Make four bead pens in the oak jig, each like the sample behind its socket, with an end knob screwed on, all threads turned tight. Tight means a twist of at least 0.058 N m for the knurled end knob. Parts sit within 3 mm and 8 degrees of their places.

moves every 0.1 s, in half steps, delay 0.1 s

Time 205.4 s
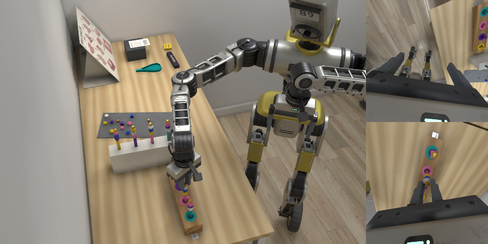C544 R500745423500600501442501418019e500691495 L582698440500600500404500528110e653654442

R498498500498386500500
R500502500500386500500
R500502500500388500500
R500500500500388500500
R500498500500386500500e500494502
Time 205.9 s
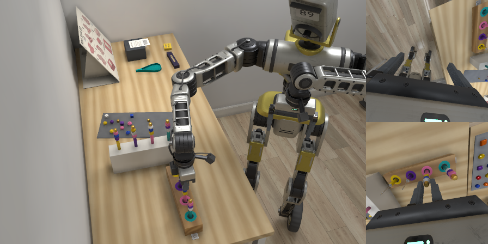C544 R499745423500600500543500410019e500691495 L582698440500600500404500528110e653654441

R500500500500386500500
R500500500500388500500
R500500500500388500500
R500500500500386500500e499494498
R500500500500386500500
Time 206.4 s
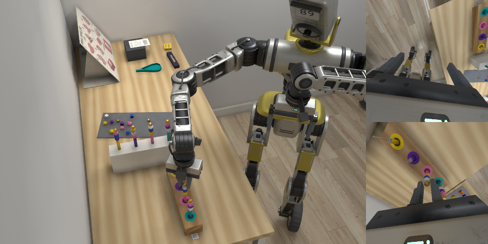C544 R499745423499600500600501493019e499690496 L582698440500600500404500527110e653654441

R500498500500388500500
R500498500500388500500
R500502500500386500500e500496500
R500500500500386500500
R500500500500386500500
